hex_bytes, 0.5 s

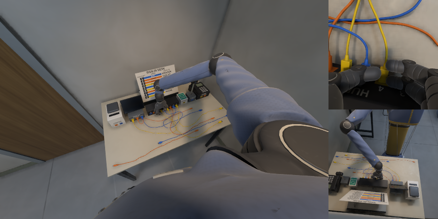R -27 909 669, 5 99 9, -86 9 -50, 7, tips 0 -15 158, 15 13 160, -15 16 161. Base. Camera 938, 0 79 61, 100 0 0

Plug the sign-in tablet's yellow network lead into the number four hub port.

80482D7FE800800800D758007358438008A18328008A0830800800800
